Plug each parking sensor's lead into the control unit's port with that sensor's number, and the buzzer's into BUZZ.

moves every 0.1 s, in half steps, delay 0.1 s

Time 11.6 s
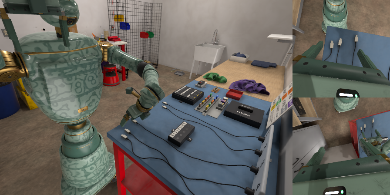C529 R430521359499600501567500575110e366494339 L488606390461584538570500572110e502561441

L492498493489510510500
L488498490484514512500
L484496486480518514500e502498504
L478494482476522519500e504492503
L472492476469524522500e504496504
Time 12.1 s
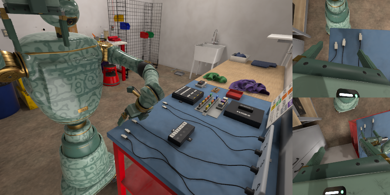C529 R430521359499600501567500575110e366494339 L486606387457584533576515563110e503561441

L469488469463524525500e503500505
L462482465458526528500e503500505
L455478460453526530500e505500506
L452470453447524533500e504504509
L449458447443520533500e504502509
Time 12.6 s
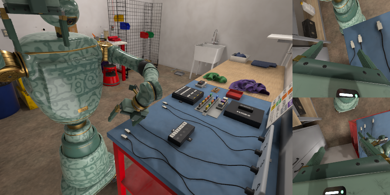C529 R430521359499600501567500575110e366494339 L476602378443581515580551531110e504560442

L446446444437516536500e507498510
L444432441434512537500e507500510
L446418437431506537500e507502510
L454404434429498537500e506502513
L465392435430490539500e506500513
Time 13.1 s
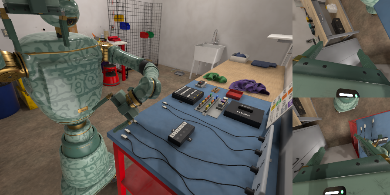C529 R430521359499600501567500575110e366494339 L462587363420557484559578481110e505560444

L480384436434480537500e507502510
L495378436438472537500e507502514
L514378439444464537500e507502510
L533380441451456536500e507502514
L551392446461450533500e506504513
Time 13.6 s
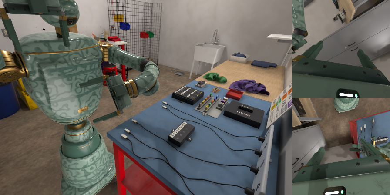C529 R430521359499600501567500575110e366494339 L459552344418502443541571443110e507559447

L567412451472448529500e506504513
L578434455482446527500e505502511
L583456456494444523500e505500511
L583482461508446521500e504496509
L575508467521450516500e505494506
